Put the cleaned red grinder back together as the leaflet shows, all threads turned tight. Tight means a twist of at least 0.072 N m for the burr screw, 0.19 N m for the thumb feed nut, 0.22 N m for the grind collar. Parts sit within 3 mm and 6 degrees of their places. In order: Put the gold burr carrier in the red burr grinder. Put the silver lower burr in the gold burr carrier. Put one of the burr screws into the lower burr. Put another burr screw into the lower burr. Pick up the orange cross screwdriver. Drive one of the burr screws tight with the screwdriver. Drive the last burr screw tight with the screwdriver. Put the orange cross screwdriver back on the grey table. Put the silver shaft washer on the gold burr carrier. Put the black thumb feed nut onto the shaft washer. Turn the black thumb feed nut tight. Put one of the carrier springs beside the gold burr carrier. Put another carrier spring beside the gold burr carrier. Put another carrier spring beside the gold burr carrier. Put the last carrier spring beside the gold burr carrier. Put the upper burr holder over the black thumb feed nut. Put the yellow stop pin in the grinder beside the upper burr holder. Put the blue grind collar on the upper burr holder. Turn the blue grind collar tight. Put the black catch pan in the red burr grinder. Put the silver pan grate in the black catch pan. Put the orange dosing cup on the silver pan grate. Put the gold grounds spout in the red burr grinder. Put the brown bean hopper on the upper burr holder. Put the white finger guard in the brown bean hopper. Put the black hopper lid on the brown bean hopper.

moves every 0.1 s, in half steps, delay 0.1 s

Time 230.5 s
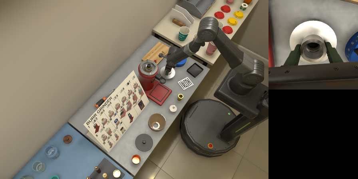C562 R577854480500600500538500593057e605711454

R502498499500500500490
R502498499500500500490
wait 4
R503478501
R503454501
R502420499501498502500
R499396498501496502500
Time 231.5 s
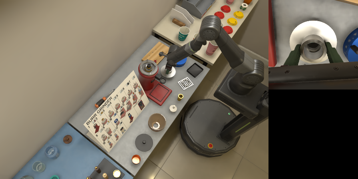C562 R577846480500600500537500593057e610704453

R498378496500494500500
R495374496500492500500
R487372493500492500500
R480372488500492500500
R469376480500490500500
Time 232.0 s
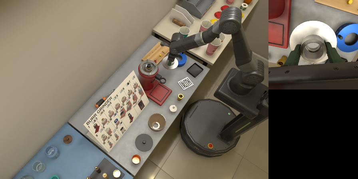C562 R574810478500600500530500595057e628685446

R458382472500490500500
R444390466500490500500
R433398458500490500500
R423410452500490500500
R415422445500490500500
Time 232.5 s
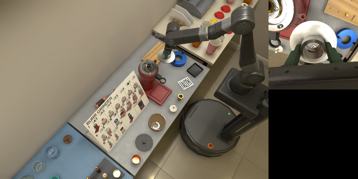C562 R559785468501600500522499598057e633680438

R408438440500490500500
R405456439498490501500
R413488446499492503500
R429516456501492502500
R461532473500494500500
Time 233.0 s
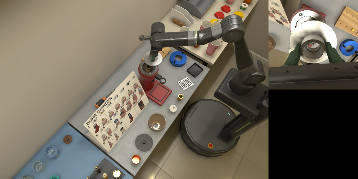C562 R534780453501600501513499599057e620690432

R488532490
R503518501
hold
hold
R503496501
hold
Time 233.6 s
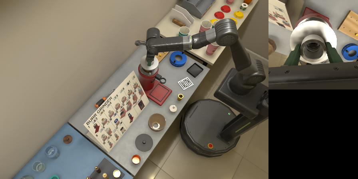C562 R533784452501600500512500599057e617692432

hold
hold
R505496502
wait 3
R502498499
R502502499
R503506501
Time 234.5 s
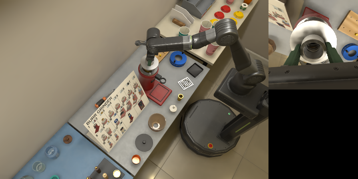C562 R533784452501600500512500599057e617693432

R503506501
R503506501
R504506500
R504506500
R503506501
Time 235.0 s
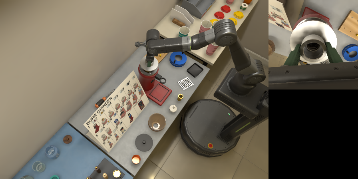C562 R533787452501600500512500599057e616693432

R503506501
R503508501
R504508500
R504506500
R503506501
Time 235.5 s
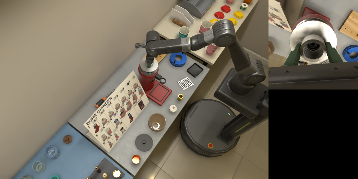C562 R533790452501600500512500599057e615694432

R503506501
R503506501
R502502499
hold
R504496500
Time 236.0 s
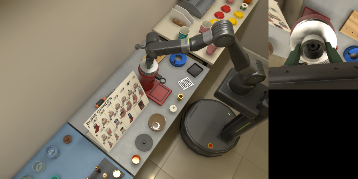C562 R533792452501600500512500599057e615695432

hold
hold
hold
R503500501500500500511
hold
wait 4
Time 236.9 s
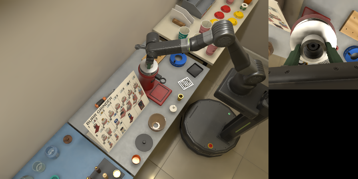C562 R533793452501600500512500599057e615695432

hold
hold
R503490501
R504478500
R504466500
